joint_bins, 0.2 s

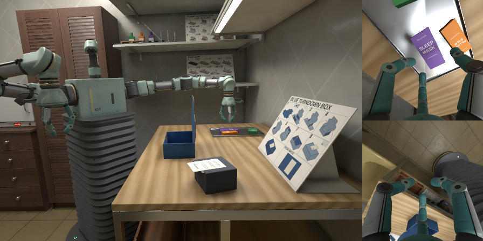R joints 115 63 -95 116 -116 125 49, 404 -328 1050, 0 0 -100, -77 64 0, 40, tips 0 -28 146, 24 14 147, -24 14 147. L joints 102 61 -113 38 -109 105 -108, 484 667 937, 0 0 -100, 63 -77 0, 64, tips 0 70 147, 22 -13 147, -21 -12 146. Torso joints 328. Base. Camera 1234 -536 1218, -69 70 -20, 71 70 -4

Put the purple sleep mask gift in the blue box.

128 128 128 128 128 128 128 72 128 128 128 128 128 128 128 128 128 116 128 133 125 134 119 132 117 128 128 128 128 128 128 128 128 128 128 128 128 128
